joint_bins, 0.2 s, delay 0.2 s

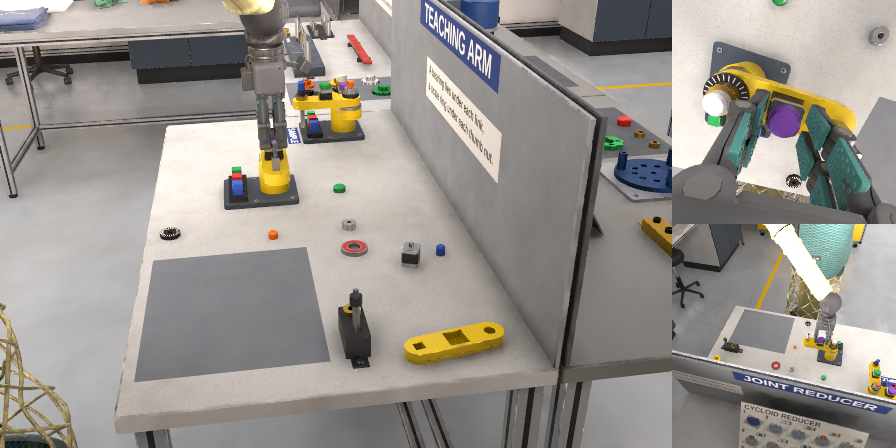R joints 126 2 45 93 -47 -54 60, 723 128 151, 0 0 -100, 3 -100 0, 39. Torso joints 660. Base. Camera 699 -1199 652, 9 88 -47, 99 -12 -2

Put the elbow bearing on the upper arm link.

132 132 130 126 131 121 123 90 128 128 128 128
